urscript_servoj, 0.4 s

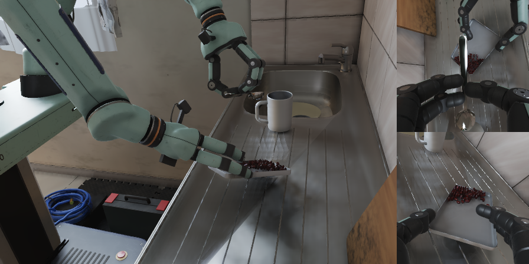R joints -7 49 -4 119 145 38 -138, 695 -28 69, 62 48 -63, 77 -55 33, 86, tips 0 -59 176, 15 31 176, -15 67 177. L joints -15 34 -13 107 29 18 -42, 711 104 179, 42 -37 -83, -88 4 -47, 0, tips 0 13 159, 15 -8 160, -15 -8 160. Torso joints 541. Camera 865 -605 469, -32 82 -47, 94 31 -11
servoj([-0.1227, 0.8601, -0.0684, 2.0760, 2.5300, 0.6550, -2.4057]) # right
rq_move(111) # right
set_thumb([0.000, -0.059, 0.176]) # right
set_index([0.015, 0.031, 0.176]) # right
set_middle([-0.015, 0.067, 0.177]) # right
servoj([-0.2595, 0.5869, -0.2274, 1.8708, 0.5056, 0.3166, -0.7322]) # left
rq_move(255) # left
set_thumb([0.000, 0.013, 0.159]) # left
set_index([0.015, -0.008, 0.160]) # left
set_middle([-0.015, -0.008, 0.160]) # left
set_torso([0.541])

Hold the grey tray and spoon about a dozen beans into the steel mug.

servoj([-0.1248, 0.8598, -0.0701, 2.0770, 2.5315, 0.6572, -2.4086]) # right
rq_move(137) # right
set_thumb([0.000, -0.037, 0.174]) # right
set_index([0.015, 0.032, 0.176]) # right
set_middle([-0.015, 0.028, 0.174]) # right
rq_move(254) # left
set_thumb([0.000, 0.011, 0.158]) # left
set_index([0.015, -0.007, 0.160]) # left
set_middle([-0.015, -0.005, 0.158]) # left
